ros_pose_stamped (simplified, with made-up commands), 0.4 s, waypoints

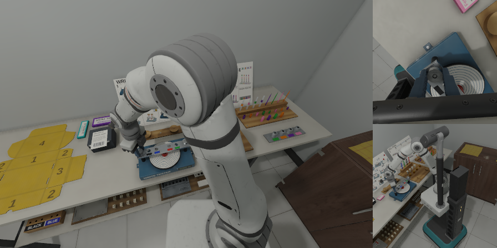R 357 361 977, 0 0 -100, 96 -29 0, 27. Base. Camera 3 150 1544, 68 0 -74, 0 -100 0
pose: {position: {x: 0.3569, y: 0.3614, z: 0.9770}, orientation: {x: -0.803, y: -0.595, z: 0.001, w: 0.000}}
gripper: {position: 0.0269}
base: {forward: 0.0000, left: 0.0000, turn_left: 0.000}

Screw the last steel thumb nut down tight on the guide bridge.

pose: {position: {x: 0.3570, y: 0.3615, z: 0.9769}, orientation: {x: -0.705, y: -0.710, z: 0.001, w: 0.000}}
gripper: {position: 0.0419}
base: {forward: -0.0002, left: 0.0000, turn_left: 0.000}
